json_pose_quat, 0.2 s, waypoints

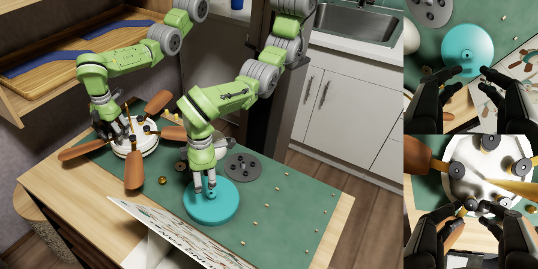R 644 -1 109, 0 0 -100, -48 87 0, 32, tips 19 -24 147, 18 24 147, -18 24 147, -18 -23 146. L 534 349 140, 0 0 -100, 40 92 0, 31, tips 19 23 146, 18 -23 147, -18 -24 147, -18 23 146. Base. Camera 812 760 786, -41 -59 -69, -81 59 -3
{"right": {"position": [0.644, -0.001, 0.109], "rotation": [0.002, 0.250, -0.968, 0.001], "gripper": 0.032, "thumb": [0.019, -0.024, 0.147], "index": [0.018, 0.024, 0.147], "middle": [-0.018, 0.024, 0.147], "ring": [-0.018, -0.023, 0.146]}, "left": {"position": [0.534, 0.349, 0.140], "rotation": [0.002, -0.205, -0.979, 0.000], "gripper": 0.031, "thumb": [0.019, 0.023, 0.146], "index": [0.018, -0.023, 0.147], "middle": [-0.018, -0.024, 0.147], "ring": [-0.018, 0.023, 0.146]}, "base": [0.000, 0.000, 0.000]}

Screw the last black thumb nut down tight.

{"right": {"position": [0.640, 0.007, 0.109], "rotation": [0.002, 0.475, -0.880, -0.002], "gripper": 0.031, "thumb": [0.019, -0.023, 0.147], "index": [0.018, 0.023, 0.146]}, "left": {"position": [0.533, 0.349, 0.139], "thumb": [0.019, 0.024, 0.147], "middle": [-0.018, -0.023, 0.147]}}
